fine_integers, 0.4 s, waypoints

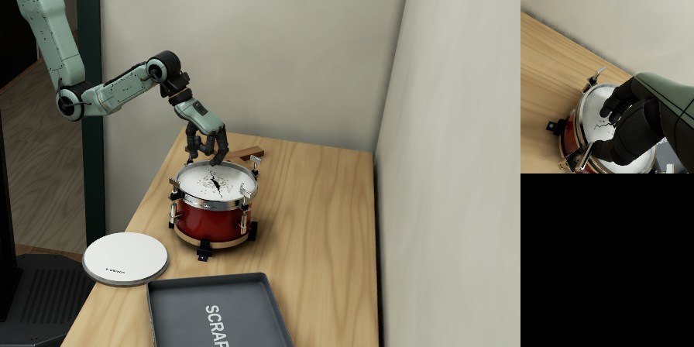R 570 -292 995, 0 0 -100, 88 -47 0, 41, tips 18 26 149, 31 86 150, 8 86 150, -14 49 79. Base. Camera 498 -1891 1848, 12 86 -49, 99 -9 9
57036,-29222,99539,-26906,-16163,12,4073,1849,2592,14867,3074,8550,14990,847,8600,14988,-1373,4855,7935,0,0,0

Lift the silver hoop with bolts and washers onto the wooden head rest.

57750,-29302,99627,-26959,-16124,-19,4008,1905,2675,14866,3072,8552,14988,844,8602,14984,-1372,4862,7935,5,0,2
